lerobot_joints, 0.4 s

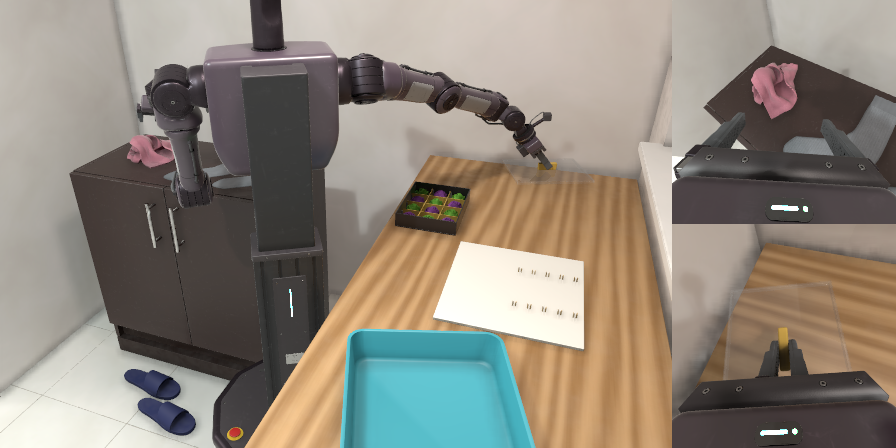R joints 65 58 -138 11 -39 19 -1, 333 -897 78, -10 -64 -77, -99 15 0, 13. L joints 12 -1 7 119 39 -80 -49, 571 345 242, 73 18 -66, 8 -98 -18, 110. Torso joints 741. Base. Camera -1262 45 809, 87 -13 -48, -16 -99 -2
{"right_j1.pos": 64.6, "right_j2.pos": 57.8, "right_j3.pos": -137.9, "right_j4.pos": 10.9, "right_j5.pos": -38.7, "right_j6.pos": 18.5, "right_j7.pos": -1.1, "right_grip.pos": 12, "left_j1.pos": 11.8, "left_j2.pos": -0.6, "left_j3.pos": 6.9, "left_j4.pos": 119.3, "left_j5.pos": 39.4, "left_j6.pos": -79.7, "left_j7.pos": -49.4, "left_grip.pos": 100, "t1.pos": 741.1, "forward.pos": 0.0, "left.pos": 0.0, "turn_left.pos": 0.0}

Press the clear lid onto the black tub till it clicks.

{"right_j1.pos": 63.1, "right_j2.pos": 57.1, "right_j3.pos": -138.8, "right_j4.pos": 9.8, "right_j5.pos": -37.8, "right_j6.pos": 19.8, "right_j7.pos": 0.5, "right_grip.pos": 0, "left_j1.pos": 11.5, "left_j2.pos": -1.6, "left_j3.pos": 7.4, "left_j4.pos": 119.1, "left_j5.pos": 38.6, "left_j6.pos": -78.9, "left_j7.pos": -49.6, "left_grip.pos": 100, "t1.pos": 751.3, "forward.pos": 0.0, "left.pos": 0.0, "turn_left.pos": 0.0}
